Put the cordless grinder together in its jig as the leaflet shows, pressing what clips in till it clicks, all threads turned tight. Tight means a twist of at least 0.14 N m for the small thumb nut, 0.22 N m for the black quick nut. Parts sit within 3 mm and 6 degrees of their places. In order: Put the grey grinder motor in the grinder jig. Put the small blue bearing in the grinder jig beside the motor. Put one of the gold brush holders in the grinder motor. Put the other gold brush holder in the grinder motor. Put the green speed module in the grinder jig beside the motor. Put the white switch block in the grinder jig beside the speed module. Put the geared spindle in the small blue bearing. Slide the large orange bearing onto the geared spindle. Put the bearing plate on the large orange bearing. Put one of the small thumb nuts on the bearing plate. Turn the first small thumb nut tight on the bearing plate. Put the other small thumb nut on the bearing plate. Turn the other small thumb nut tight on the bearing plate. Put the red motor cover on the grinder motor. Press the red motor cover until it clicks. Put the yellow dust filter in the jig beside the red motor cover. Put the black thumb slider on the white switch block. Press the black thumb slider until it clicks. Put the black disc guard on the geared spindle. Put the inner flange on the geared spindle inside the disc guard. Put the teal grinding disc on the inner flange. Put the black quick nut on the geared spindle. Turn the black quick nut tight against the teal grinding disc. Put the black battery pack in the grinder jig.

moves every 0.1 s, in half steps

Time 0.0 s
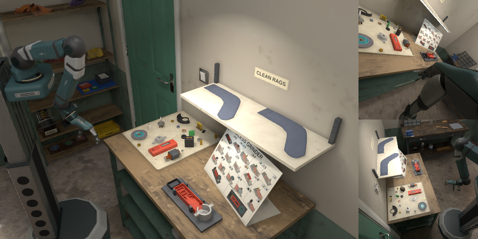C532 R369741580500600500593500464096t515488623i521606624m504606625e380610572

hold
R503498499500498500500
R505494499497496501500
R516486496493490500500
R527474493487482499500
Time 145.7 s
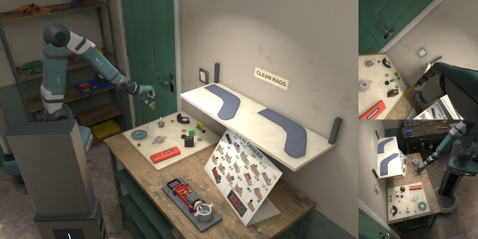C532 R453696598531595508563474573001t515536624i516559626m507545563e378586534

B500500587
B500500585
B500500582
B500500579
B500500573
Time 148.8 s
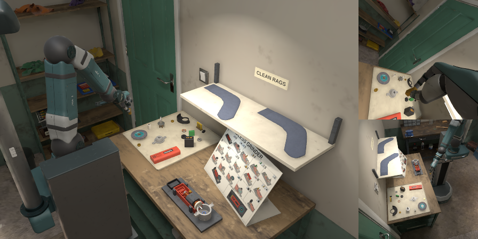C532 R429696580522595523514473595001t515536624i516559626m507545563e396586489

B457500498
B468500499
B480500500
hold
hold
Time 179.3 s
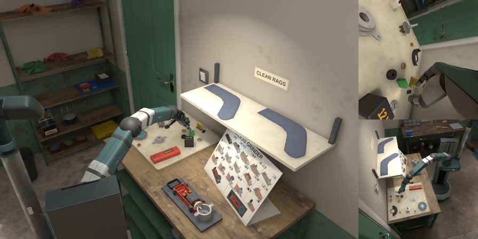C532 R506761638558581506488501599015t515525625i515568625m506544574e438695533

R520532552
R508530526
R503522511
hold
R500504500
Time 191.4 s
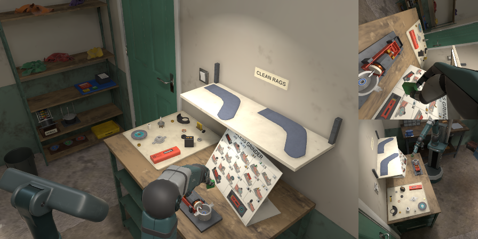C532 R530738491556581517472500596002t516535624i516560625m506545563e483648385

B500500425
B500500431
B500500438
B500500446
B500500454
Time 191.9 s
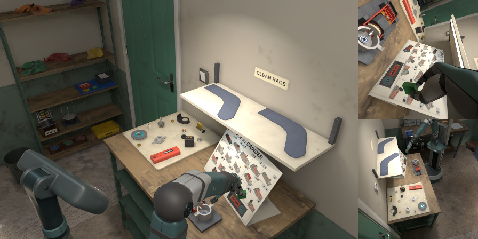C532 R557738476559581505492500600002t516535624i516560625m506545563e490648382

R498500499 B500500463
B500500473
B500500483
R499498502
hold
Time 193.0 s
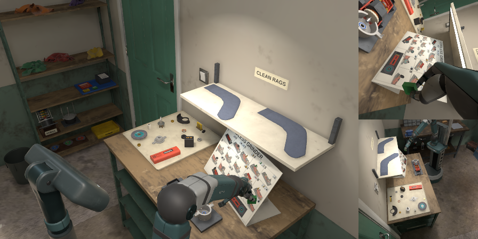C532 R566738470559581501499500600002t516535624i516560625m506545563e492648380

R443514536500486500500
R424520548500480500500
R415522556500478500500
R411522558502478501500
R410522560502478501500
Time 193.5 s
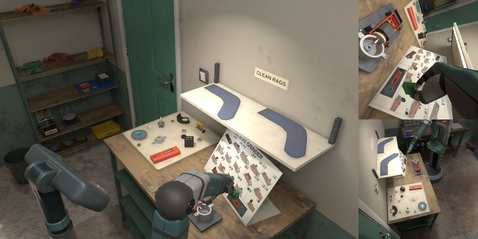C532 R551742480558581509485500599002t516535624i516560625m506545563e491649384

R408522559500478500500
R405522560500478500500
R405522560502478501500
R405524560502478501500
R405524560500478500500
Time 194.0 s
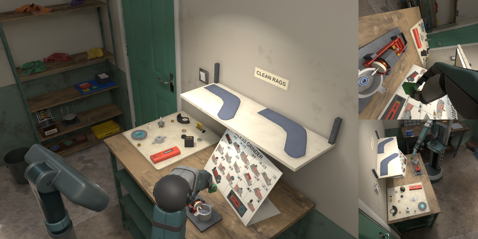C532 R526749497555581521465499594002t516535624i516560625m506545563e489651393

R407522561500480500500
R408522559502480501500
R406522558502480501500
R406524558502482501500
R410526555500482500500
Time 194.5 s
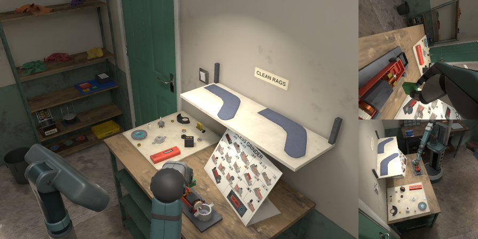C532 R504754512550581531449499586002t516535624i516560625m506545563e486656404

R425534546500486500500
R444540534502490501500
R468546518
R484544507500498500500
R495534501
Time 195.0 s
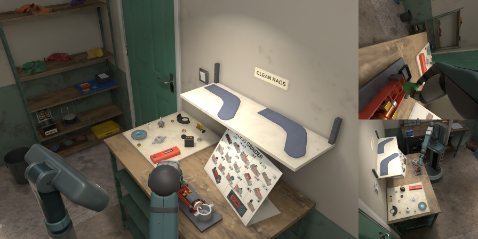C532 R492765520548581534443499582002t516535624i516560625m506545563e483662414

R497520501500500500500
R498508499
hold
hold
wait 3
R502500501
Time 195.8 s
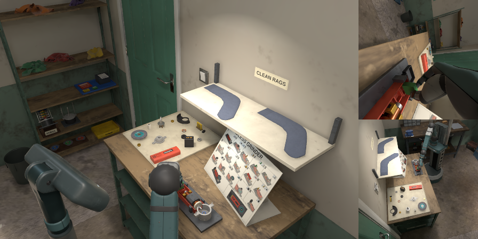C532 R492767520547581534443499582002t516535624i516560625m506545563e483663416

hold
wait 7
R501500498
R501502498
R501502498
R501502498
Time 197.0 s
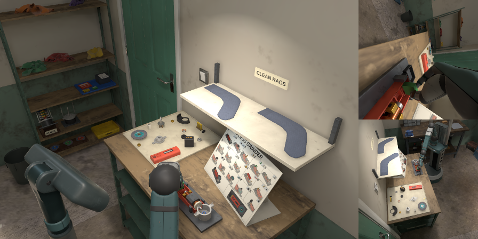C532 R492768520548581534443499582002t516535624i516560625m506545563e483663416

R501502498
R500504500
R500508500
R500508500
R500506500
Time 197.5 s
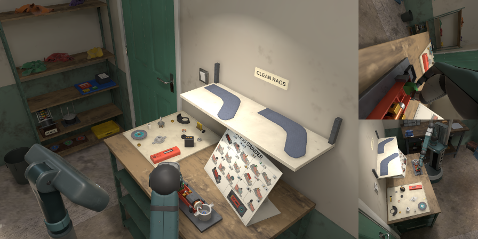C532 R492769520548581534443499582002t516535624i516560625m506545563e483663417

R500504500
hold
hold
hold
R500502500
hold
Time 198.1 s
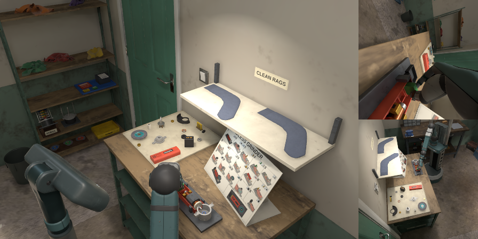C532 R492770520548581534443499582002t516535624i516560625m506545563e483664417

R500504500
Rt501508498i501493498
Rt500503499i500497499
Rt500499500i500501500
Rt500497500i500503500
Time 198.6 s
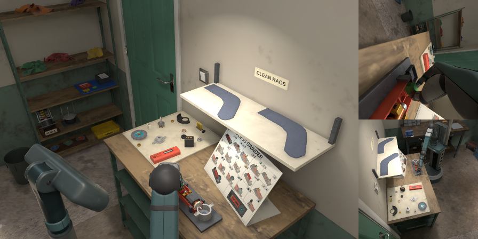C532 R492770520548581534443499582004t516534625i516561625m506545563e483664417

Rt500496500i500504500
hold
Rt500497500i500501500m500499503
Rm500499504
Rm500497506
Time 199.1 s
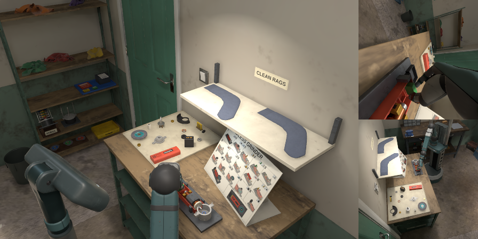C532 R492770520548581534443499582009t515530624i516564625m506544566e483664417

R500498500t500499500i499500500m500499507
R500494500m500501505
R500488500m500501503
R500484500m500500502
R500484500m500500502
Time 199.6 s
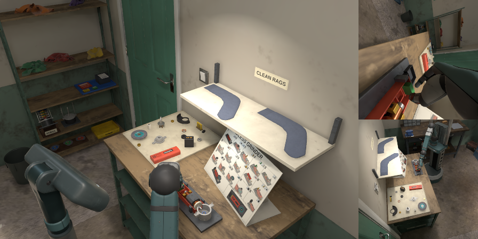C532 R492768520548581534443499582009t515530624i515564625m506543572e483663416

R500488500m500500502
Rm500501502
hold
hold
R503494499
R506486494500502500500t500495500i500504500
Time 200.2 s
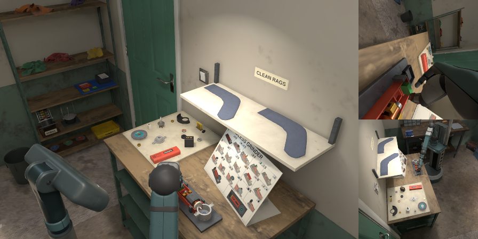C532 R492767520548581534443499582010t515530624i515564625m507544574e483662415

R518476478500508504500
R534472460499516509500i500504500
R551476442496524514500
R563486431497530517500
R569494425496532518500
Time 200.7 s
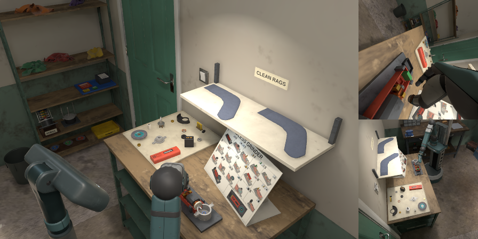C532 R501761509544586526456495590017t515525624i515569625m507544574e486657406

R572496424496534518500
R571496426497534517500
R570496428497534517500
R567496428498534515500
R566496430500534516500
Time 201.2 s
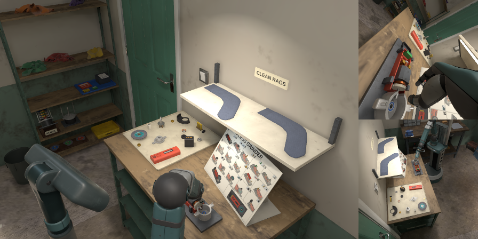C532 R515761491537592514482492598017t515525624i515569625m507544574e489652394

R568496431500534516500
R567498433500536516500
R564498433501534514500
R562496432501534514500
R561496434501534514500
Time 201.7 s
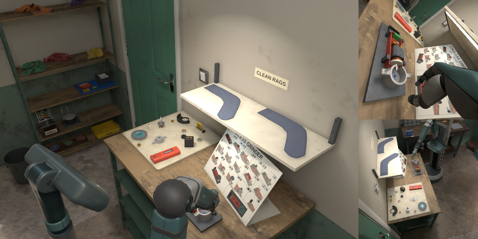C532 R531760472525597504517491598017t515525624i515569625m507544574e490649384

R563496435501536514500
R562498437502536513500
R560498436502536513500
R560498436503534511500
R558498435503536511500
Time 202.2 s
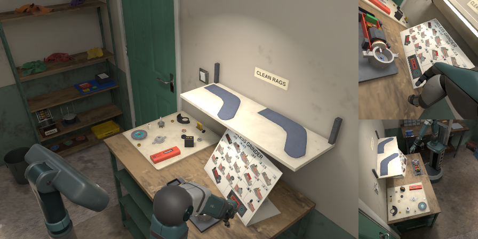C532 R544760458515599500544493589017t515525624i515569625m507544574e490648378

R557498437503536511500
R556496438503536511500
R556496438504536509500
R556498438504536509500
R555498437504536509500
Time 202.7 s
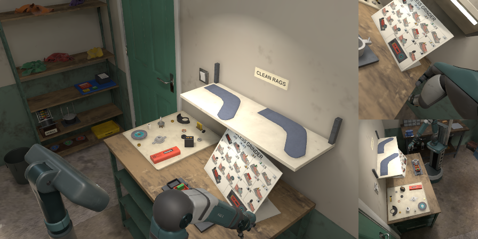C532 R558759441504600502573496568017t515525624i515569625m507544574e490647374

R555498437504536509500
R550498441505532508500
R546498448505528508500
R532500463502520504500
R518500478501510503500
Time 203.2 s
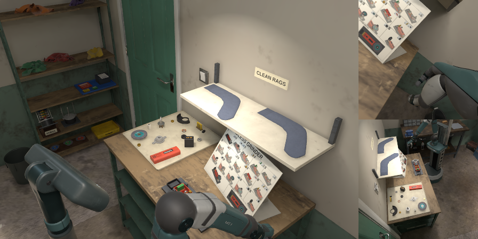C532 R568759429497600506588500548017t515525624i515569625m507544574e492647373

R509500489500504500500
hold
R501500498
hold
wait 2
B500500502
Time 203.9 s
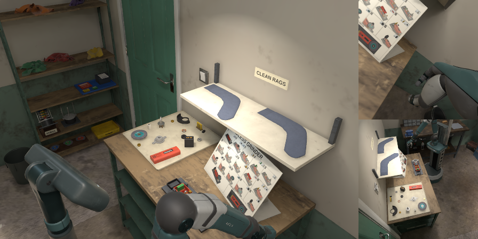C532 R569759427497600506589500546017t515525624i515569625m507544574e492647372

B500500508
B500500518
B500500529
B500500540
R499500502 B500500549
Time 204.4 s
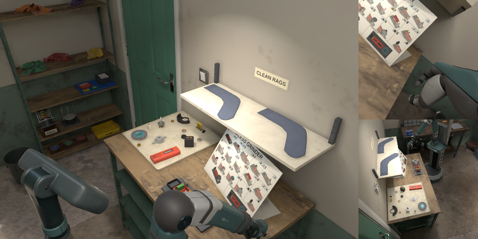C532 R562759435497600506584500554017t515525624i515569625m507544574e490647374

B500500557
B500500564
B500500570
B500500576
B500500581
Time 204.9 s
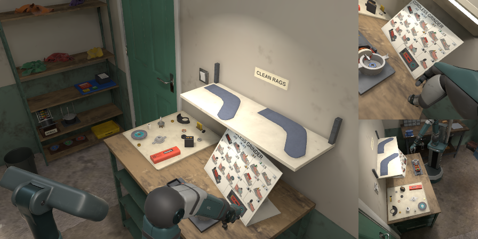C532 R539759454495600505569500572017t515525624i515569625m507544574e485647377

R497500501 B500500584
B500500585
B500500586
R500500500500500500500 B500500586
B500500585
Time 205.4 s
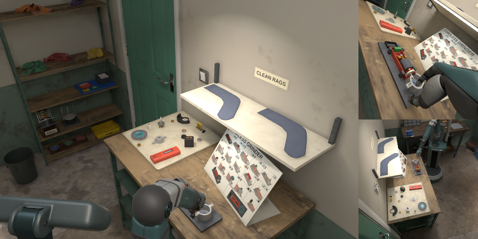C532 R505759469494600503544500590017t515525624i515569625m507544574e477647379

B500500581
B500500578
B500500572
B500500566
B500500558
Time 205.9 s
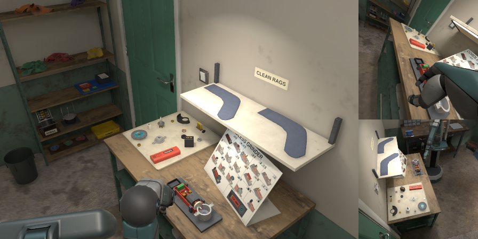C532 R474759473493600502519500598017t515525624i515569625m507544574e470647378

B500500550
R502500501 B500500541
B500500532
B500500521
B500500511
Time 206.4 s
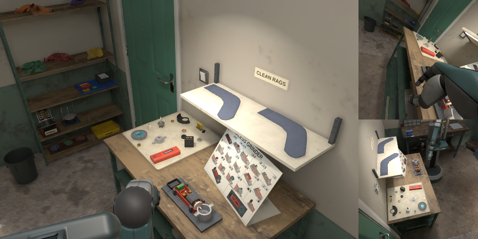C532 R460759472493600501508500600017t515525624i515569625m507544574e466647377

R502500501
hold
hold
hold
hold
B505500501
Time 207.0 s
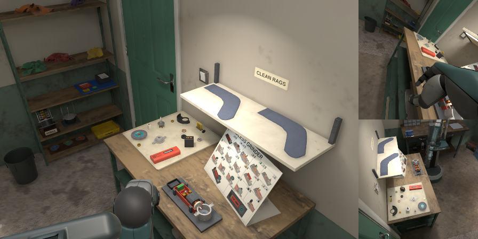C532 R460759472493600501508500600017t515525624i515569625m507544574e466647378

B513500501
B523500502
B532500502
B541500503
B548500503
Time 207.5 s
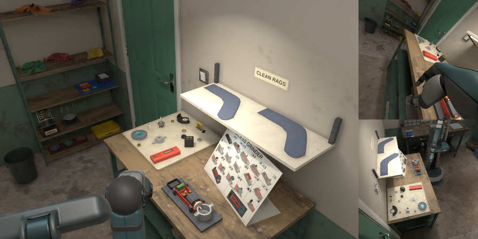C532 R451759484493600501507500600017t515525624i515569625m507544574e459647388

B555500503
B561500504
B566500504
B570500505
B573500505
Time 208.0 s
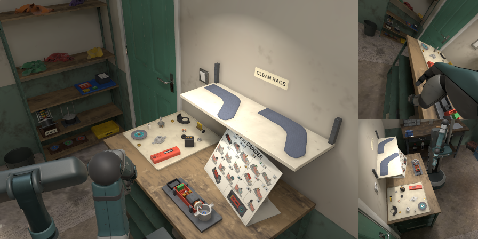C532 R433759508493600501506500600017t515525624i515569625m507544574e441647413

B575501505
B575501505
B573500504
B572500502
B568500503
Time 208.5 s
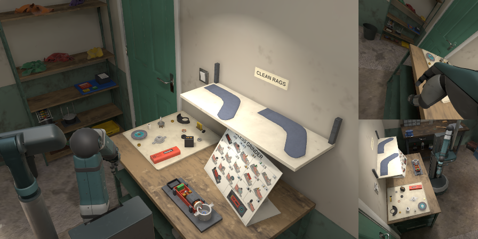C532 R407759541493600501504500600017t515525624i515569625m507544574e419647444

B565500505
B559500504
B553500504
B545500503
B537500503
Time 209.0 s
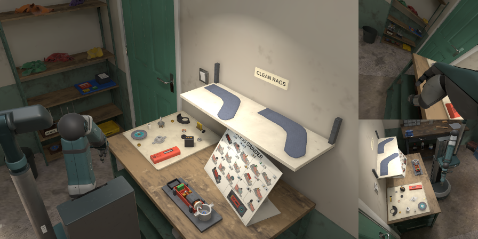C532 R389759563493600500503500600017t515525624i515569625m507544574e401647467

B529500502
B520500501
B510500500
B505500500
B508500499
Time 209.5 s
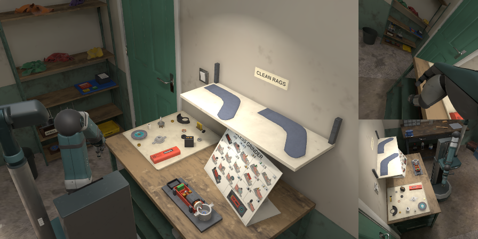C532 R384759569493600501502500600017t515525624i515569625m507544574e395647475

B517500499
B527500499
B536500499
B544500499
B552500500
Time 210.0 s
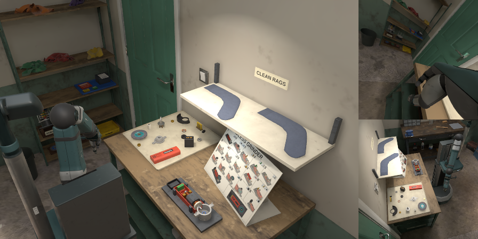C532 R375759583493600501503500600017t515525624i515569625m507544574e387647486

B559500500
B564500499
B567500499
B571500499
B574500499
